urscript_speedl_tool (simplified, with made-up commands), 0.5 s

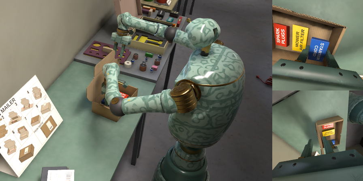R 6 1072 1731, -11 95 -28, 90 -2 -44, 34. L -22 1233 1485, 1 100 -1, -42 0 -91, 52. Base. Camera 2115, 7 61 79, 99 -11 0

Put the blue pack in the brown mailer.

right: speedl(in_tool([0.000, 0.000, 0.000, 0.00, 0.00, 0.00]), a=5)
right: rq_move(177)
left: speedl(in_tool([0.000, 0.000, 0.101, -0.01, 0.00, 0.01]), a=5)
left: rq_move(141)
set_base([0.000, 0.000, 0.000])
